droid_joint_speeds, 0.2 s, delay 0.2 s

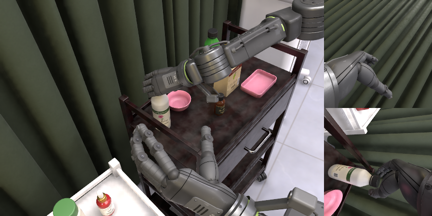R joints 80 2 -89 69 28 -60 13, 663 79 887, 58 -41 -71, 57 82 0, 44, tips 13 11 104, 17 68 105, 4 68 105, -10 69 102, -23 70 92. L joints -4 25 40 139 62 -36 63, 435 343 1129, 72 -68 15, -59 -71 -39, 81, tips 13 10 103, 18 -89 104, 3 -89 105, -11 -90 102, -24 -88 86. Torso joints 640. Camera 296 541 1440, 42 -53 -73, -83 -55 -8

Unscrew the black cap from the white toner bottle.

[0.00, -0.01, 0.00, -0.01, 0.00, 0.00, 0.00, 0.61, 0.000, 0.008, 0.000, 0.000, -0.013, 0.000, 0.000, -0.013, 0.000, 0.000, -0.013, 0.000, 0.000, -0.015, 0.000, 0.00, 0.00, 0.00, 0.00, 0.00, 0.00, 0.00, 0.00, 0.000, 0.000, 0.000, 0.000, 0.000, 0.000, 0.000, 0.000, 0.000, 0.000, 0.000, 0.000, 0.000, 0.000, 0.000, 0.000]
